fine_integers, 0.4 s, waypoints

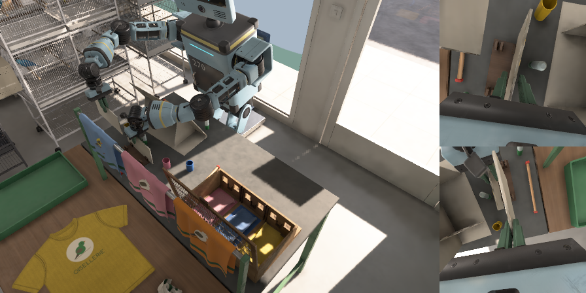R 594 -204 242, 1 26 -97, 100 -4 0, 4. L 548 -53 102, -1 -29 -96, -100 3 0, 24. Base. Camera 1084 1056 1242, -50 -48 -72, -70 72 0
59444,-20397,24208,-21225,-20390,-2775,448,54796,-5268,10217,20294,-20890,2966,2399,0,0,0

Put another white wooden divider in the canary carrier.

59416,-20397,24244,-21225,-20388,-2776,0,54753,-5188,10137,20305,-20884,2976,0,0,20,1
